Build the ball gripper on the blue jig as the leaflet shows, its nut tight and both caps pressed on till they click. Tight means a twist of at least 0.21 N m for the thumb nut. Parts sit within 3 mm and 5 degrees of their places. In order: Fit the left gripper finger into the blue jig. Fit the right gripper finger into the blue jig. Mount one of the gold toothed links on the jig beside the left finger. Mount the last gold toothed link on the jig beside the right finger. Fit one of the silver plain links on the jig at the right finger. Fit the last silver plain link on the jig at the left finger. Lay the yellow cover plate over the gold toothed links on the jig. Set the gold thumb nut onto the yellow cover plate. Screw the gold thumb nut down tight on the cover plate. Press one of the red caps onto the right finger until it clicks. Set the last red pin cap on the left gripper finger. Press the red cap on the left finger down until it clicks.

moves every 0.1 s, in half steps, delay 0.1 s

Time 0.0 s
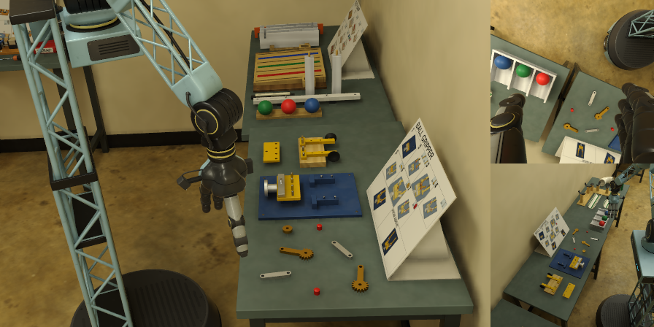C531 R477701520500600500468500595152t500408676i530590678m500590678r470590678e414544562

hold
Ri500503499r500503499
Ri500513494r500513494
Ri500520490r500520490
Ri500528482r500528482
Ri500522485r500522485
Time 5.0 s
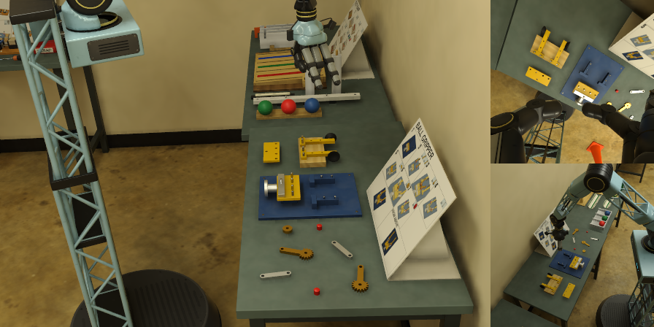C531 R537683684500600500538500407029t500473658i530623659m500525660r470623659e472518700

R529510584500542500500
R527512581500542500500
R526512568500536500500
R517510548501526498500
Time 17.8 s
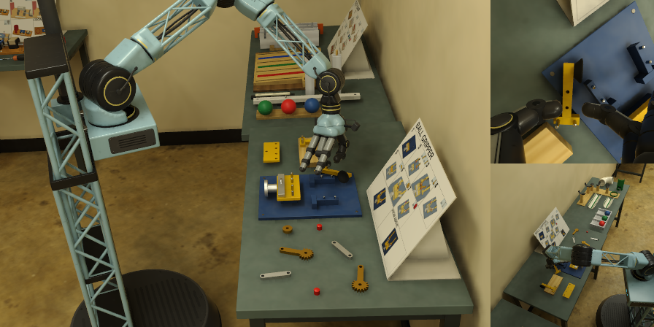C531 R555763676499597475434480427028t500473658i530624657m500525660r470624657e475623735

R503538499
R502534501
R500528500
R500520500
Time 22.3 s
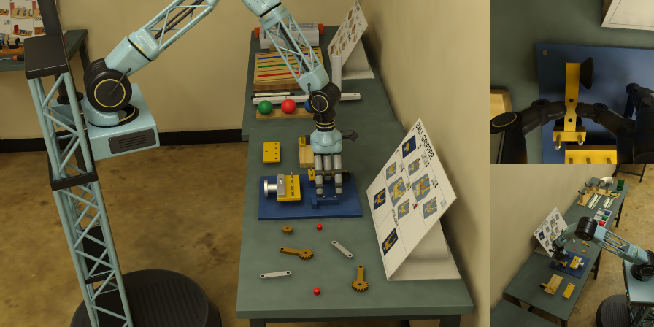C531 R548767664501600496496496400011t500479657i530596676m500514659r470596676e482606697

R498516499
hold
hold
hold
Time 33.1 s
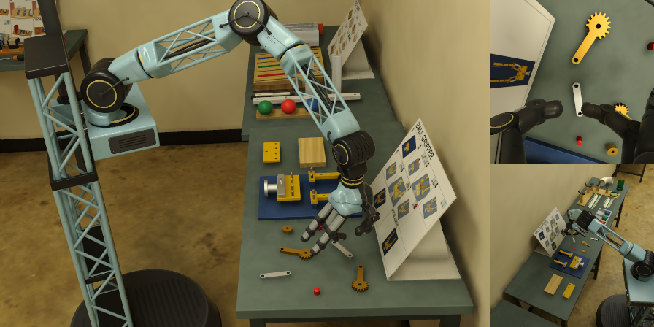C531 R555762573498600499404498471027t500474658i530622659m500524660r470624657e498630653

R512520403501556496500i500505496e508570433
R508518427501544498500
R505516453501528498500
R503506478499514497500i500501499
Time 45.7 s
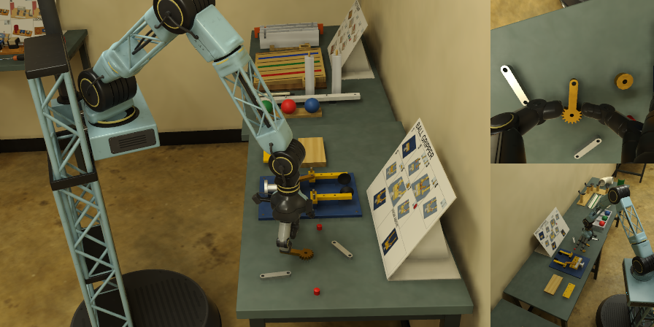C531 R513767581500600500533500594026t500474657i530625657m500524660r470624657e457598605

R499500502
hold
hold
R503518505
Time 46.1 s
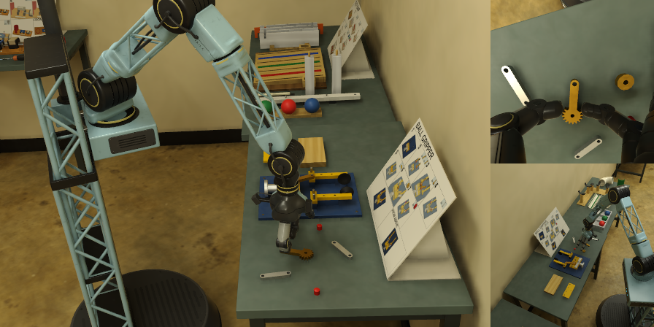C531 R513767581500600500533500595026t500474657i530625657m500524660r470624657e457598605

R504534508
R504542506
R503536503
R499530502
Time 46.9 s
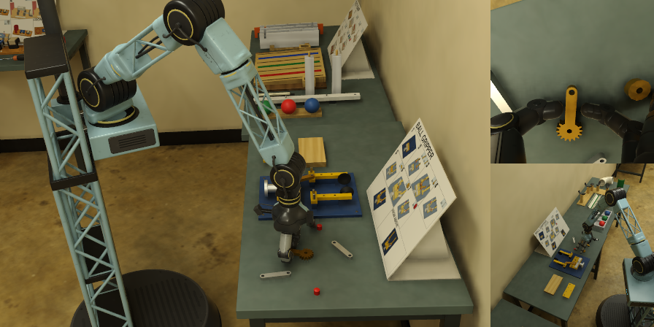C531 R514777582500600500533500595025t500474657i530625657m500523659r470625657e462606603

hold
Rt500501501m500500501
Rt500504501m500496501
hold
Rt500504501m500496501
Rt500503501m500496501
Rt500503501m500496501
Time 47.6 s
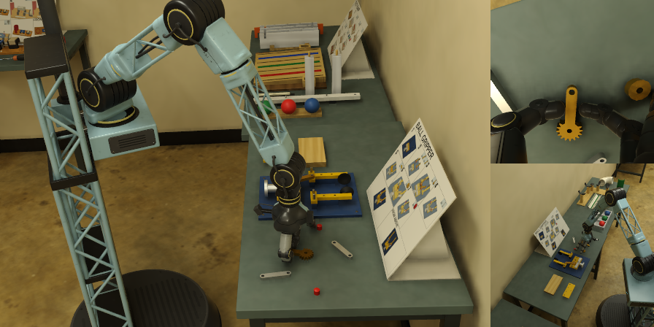C531 R514777582500600500533500595019t500478657i530625657m500520659r470625657e462606603

Rt500498501m500496501
Rm500496500
Rt500499500m500500501
Rt500505498i500498502m500493497r500497503
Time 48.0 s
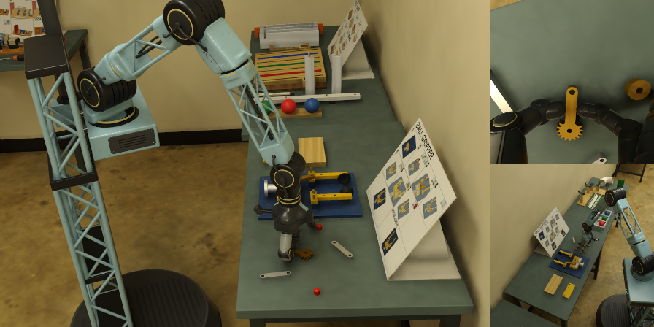C531 R514777582500600500533500595014t500478657i530625657m500516660r470625657e462605603

Rt500511495i500494505m500486492r500493506
Rt500515493i500492507m500480488r500493506
R498502499t500513494i500492506r500492506
R498488499t500513494i500492506m500480489r500492506
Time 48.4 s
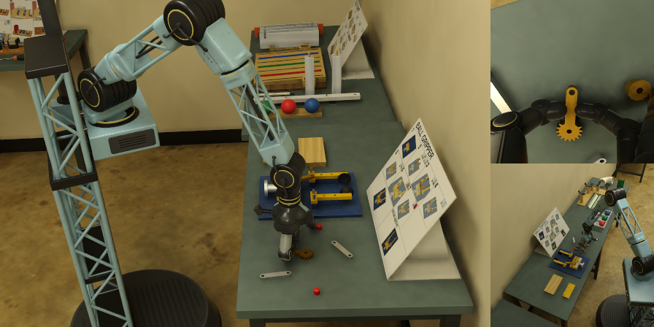C531 R514777582500600500533500595010t500480656i530622660m500514658r470622660e462606603

R498476499500502500500t500513494i500492506m500479488r500492506
R501470504498510499500i500492506r500492506
R503470510497520501500t500513493i500492505r500492505
R507472522499536502500i500492505r500492505
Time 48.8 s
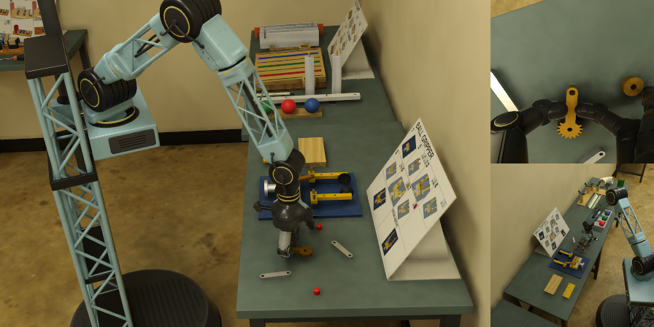C531 R514773582500600500536499593009t500481657i530613666m500514659r470613666e460603604

R507476530500552500500i500492505m500478487r500492505
R509476535500560500500i500492505r500492505e521478558
R510478539500562500500i500492505r500492505e524480561
R511482542500562500500
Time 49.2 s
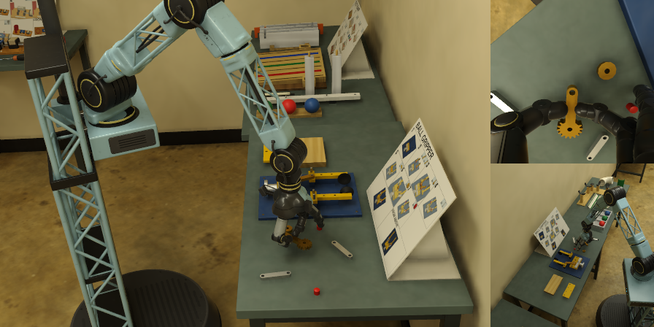C531 R515768588500600500566500575009t500481657i530604672m500514660r470604672e463598614

R512482540500562500500
R511482542500562500500
R512484544500562500500i500500499
R512484544500562500500
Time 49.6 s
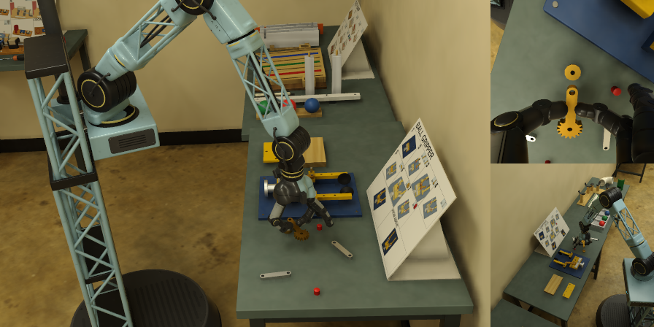C531 R518764596500600500593500537009t500481657i530598675m500514660r470598675e467594626

R511484542500562500500
R511486542500562500500i500497501
R511488542502562501500
R511488542502562501500
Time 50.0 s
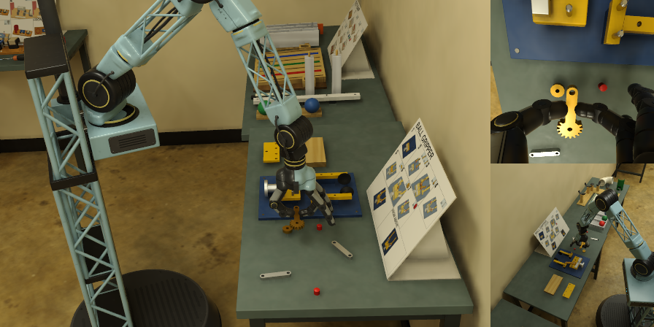C531 R520761606500600500600500490009t500481657i530598675m500514660r470598676e470592639

R511486542500562500500
R512486544499562502500
R512488544499560502500
R513490542500560500500
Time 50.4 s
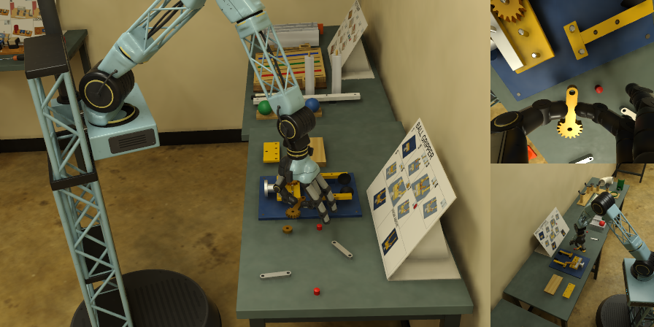C531 R523759615500600500584500446009t500481657i530595676m500514660r470598676e473591652

R511490544500562500500
R512490544500562500500
R512490544500562500500
R512492544500562500500e506508570
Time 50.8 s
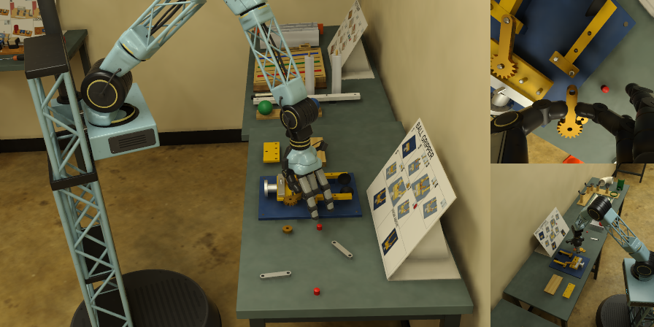C531 R525757624500600500550500414009t500481657i530595676m500514660r470598676e475591665

R512492544500562500500e505510571
R512494544499562502500
R511496544499562502500
R511502542500560500500
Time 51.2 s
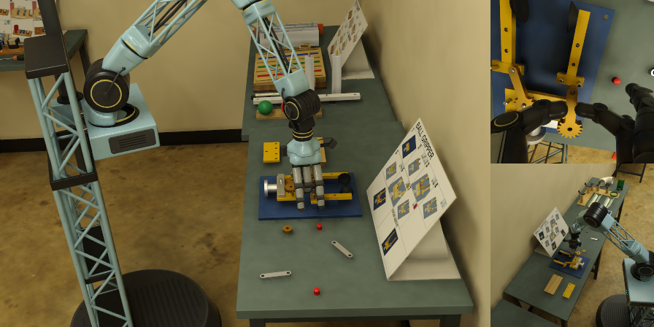C531 R528755633500600500505500400009t500481657i530595676m500514660r470598676e476593680

R511506537500554500500
R508516526502538501500
R504522512500520500500
R501516503500508500500
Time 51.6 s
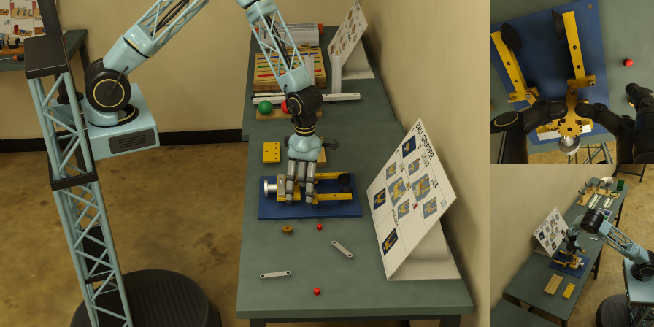C531 R530757641500600500467500406009t500481657i530595676m500514660r470598676e477596690

hold
hold
hold
R494500498501500504500
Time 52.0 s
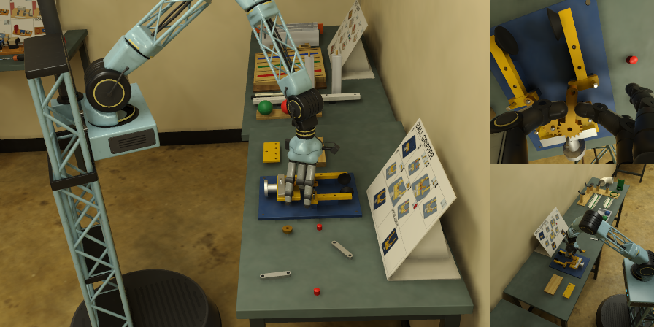C531 R530759642500600500463500407009t500481657i530595676m500514660r470598676e478598691

R489502496501500511500
R491506497501500511500
R495508496500500506500
R498508499
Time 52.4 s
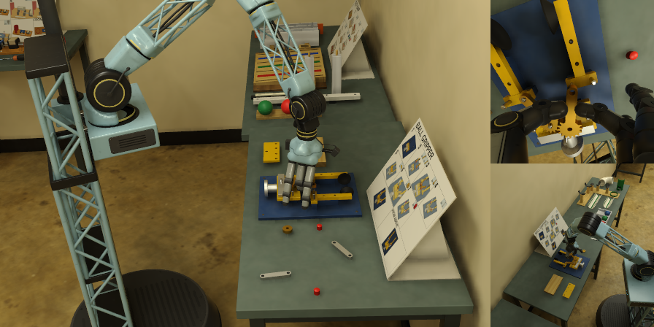C531 R528760641494600500463498407009t500481657i530595676m500514660r470598676e480600692

R498508499499500502500
R500512500
R500516500
R500518500
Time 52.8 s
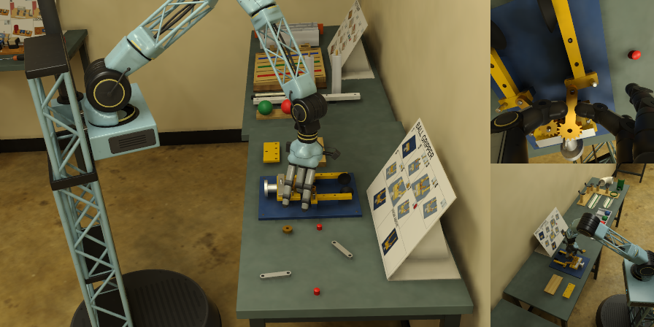C531 R528762641493600500463497407009t500481657i530595676m500514660r470598676e481602692

R498516499
R498510499
hold
hold
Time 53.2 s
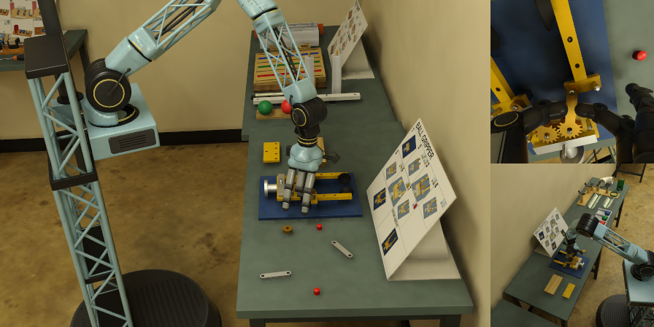C531 R528765641493600500463497407009t500481657i530595676m500514660r470598676e483604692

R500500500t500510495m500483490
R500498500t500503499m500494497
R500496500t500499500m500499500
R500492500m500501500
R500476500t500499499
R502458494500502500500t500501499m500499499
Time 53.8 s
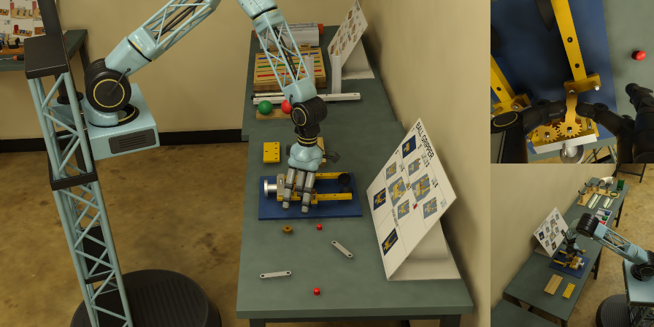C531 R528764641493600500463497407012t500480658i530595676m500515661r470598676e482604692

R510458465501512498500t500498500i500508496m500503500r500508496
R524472430499522497500t500495500i500517491m500507500r500515491
R533492401498530499500t500493501i500517491m500509500r500514491e528530461
R540504387499532497500t500495501i500516490r500511492e538544450
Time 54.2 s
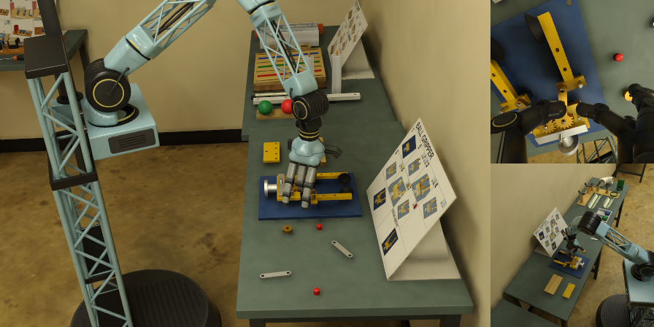C531 R530757633494600500455497411015t500479657i530602673m500517660r470605672e481601689

R540512383499534496500i500514489r500511491
R538516382499534496500i500511491r500511491
R538522382497534495500r500509493
R539524384497534495500i500504497
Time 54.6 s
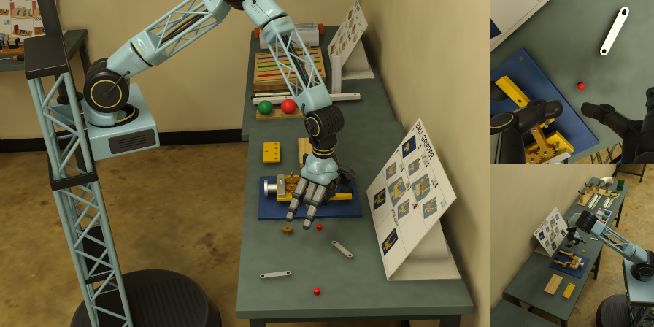C531 R539759609496600501434498425026t500474658i530621660m500523660r470619662e489611677

R537526392497532495500r500502498
R533526401499530496500
R525524426499522496500
R517518451499514496500e510532470
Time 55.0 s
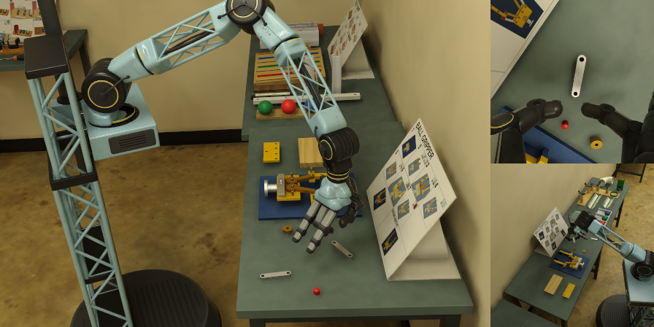C531 R547764586498600501418499443027t500474658i530625657m500524660r470622659e496625662

R508508477497508495500r500503497
Rr500503497
Rr500503497
R500500500r500503497
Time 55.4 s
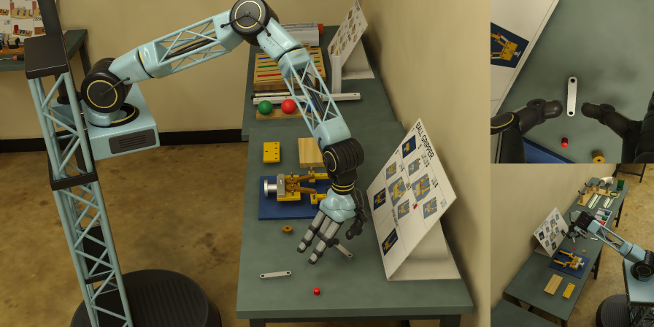C531 R549767579500600500414500449027t500474658i530625657m500524660r470619662e498629658

Rr500503497
Rr500503497
R499508502
R499526504
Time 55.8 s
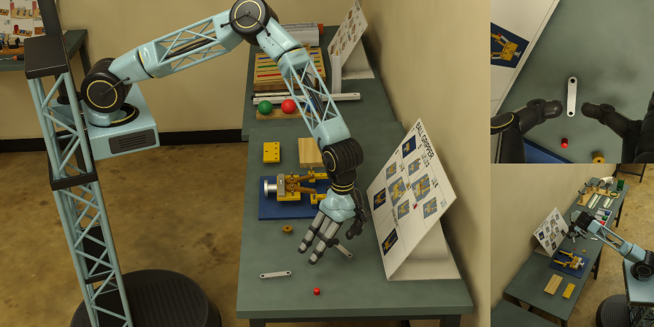C531 R549767579500600500414500449027t500474658i530625657m500524660r470617664e498629658

R497538503
R497540501r500506495
R499534502
R499528502
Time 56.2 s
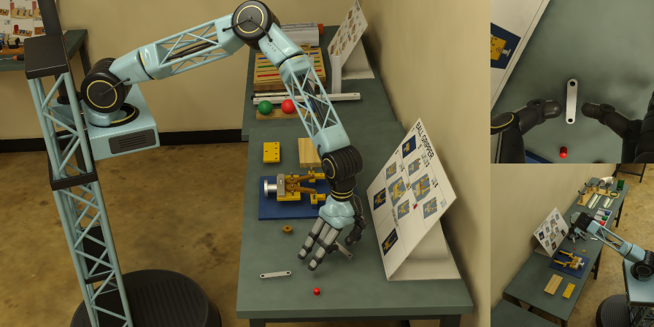C531 R549774579500600500414500449027t500474658i530625657m500524660r470616664e499633656

R499518502r500505496
Rr500504496
Rr500504496
Rm500501501r500504496
